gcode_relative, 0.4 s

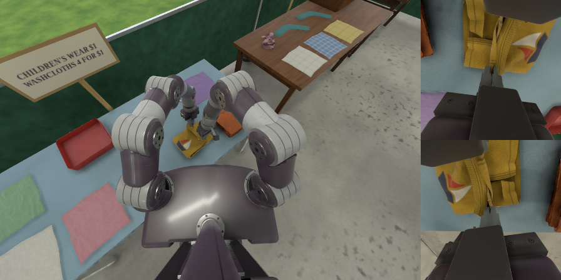R 376 25 86, -6 19 -98, 62 -76 -19, 2. L 471 101 84, -17 5 -98, -62 77 15, 6. Base. Camera 2 -2 845, 42 -1 -91, -3 -100 0

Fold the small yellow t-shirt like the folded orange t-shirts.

T1 G91 G1 X11.2 Y-15.7 Z-31.5 A5.6 B4.5 C0.2 S0.0
T2 G91 G1 X11.6 Y-13.5 Z-30.5 A3.6 B3.0 C0.1 S6.4
